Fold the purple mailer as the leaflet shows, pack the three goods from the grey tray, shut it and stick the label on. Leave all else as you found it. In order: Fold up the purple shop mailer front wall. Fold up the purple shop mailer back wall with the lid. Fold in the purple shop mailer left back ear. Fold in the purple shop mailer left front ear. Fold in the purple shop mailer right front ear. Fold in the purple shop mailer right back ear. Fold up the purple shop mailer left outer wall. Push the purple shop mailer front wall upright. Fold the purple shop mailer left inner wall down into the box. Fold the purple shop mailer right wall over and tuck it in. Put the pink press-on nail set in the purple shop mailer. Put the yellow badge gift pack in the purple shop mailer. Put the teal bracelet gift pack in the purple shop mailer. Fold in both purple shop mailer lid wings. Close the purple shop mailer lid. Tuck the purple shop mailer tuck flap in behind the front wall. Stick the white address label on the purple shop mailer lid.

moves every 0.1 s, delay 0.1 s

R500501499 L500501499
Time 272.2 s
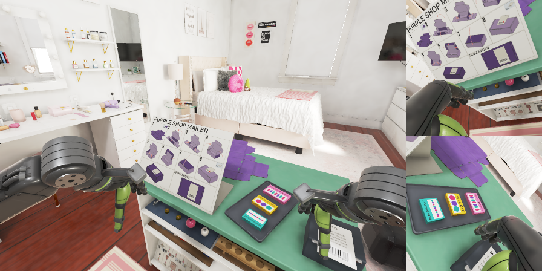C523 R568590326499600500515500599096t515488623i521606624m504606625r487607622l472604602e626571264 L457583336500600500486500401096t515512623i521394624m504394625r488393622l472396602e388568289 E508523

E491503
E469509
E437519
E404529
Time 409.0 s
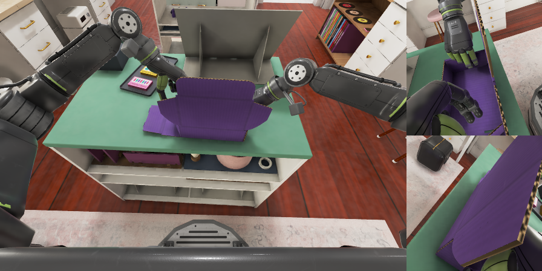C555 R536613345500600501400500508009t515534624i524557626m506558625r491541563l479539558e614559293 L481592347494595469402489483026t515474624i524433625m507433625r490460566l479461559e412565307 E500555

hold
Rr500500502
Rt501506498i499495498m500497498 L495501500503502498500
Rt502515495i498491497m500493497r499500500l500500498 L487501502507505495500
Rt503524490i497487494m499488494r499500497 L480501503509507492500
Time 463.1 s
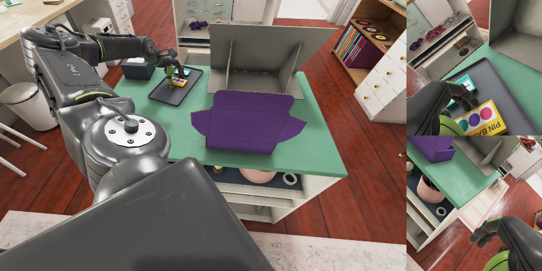C552 R633577251500600500485500599066t515506624i524588626m506587625r490540566l478539560e611545160 L472618423516598493462500407072t515497624i524410625m507410625r490460566l478461559e425546340 E558552

Lt500495500i500506500
Lt499495500i500506500m500505500
Lt499495500i500506500m500505500
Lt500495500
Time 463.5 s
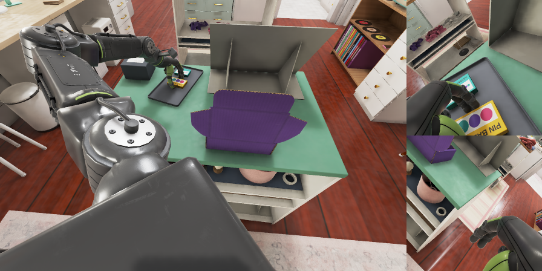C552 R633577251500600500485500599066t515506624i524588626m506587625r490540566l478539560e611545160 L472618423516598493462500407060t515491624i524418625m507415625r490460566l478461559e425546340 E558552

Lt500496500i500505500m500505500
Lt500496500i500505500
Lt500496500m500504500
Lt500501500i500499500m500504500
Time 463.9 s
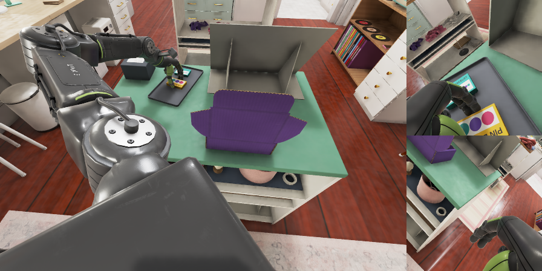C552 R633577251500600500485500599066t515506624i524588626m506587625r490540566l478539560e611545160 L472618423516598493462500407049t515486624i524424625m507421625r490460566l478461559e425546340 E558552

Lm500504501
Lm499504501
Lt500496500i499502500m499501500
Lt501488499i499505500m499503499r500500498l501500498
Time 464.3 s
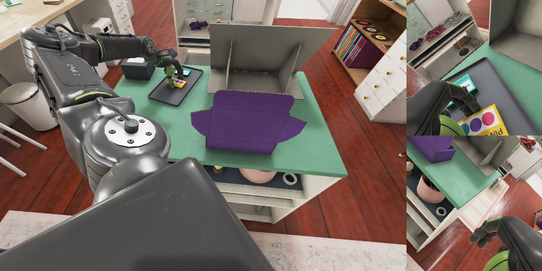C552 R633577251500600500485500599066t515506624i524588626m506587625r490540566l478539560e611545160 L472618423516598493462500407050t515488624i524423625m507423625r490460566l478461559e425546340 E558552

Lt501482498i499508499m500506498r500500497
Lt501482497i499508499m500508498l501500497
Lt501482497i499510498m500510498r500500497
Lr500500497l501500498
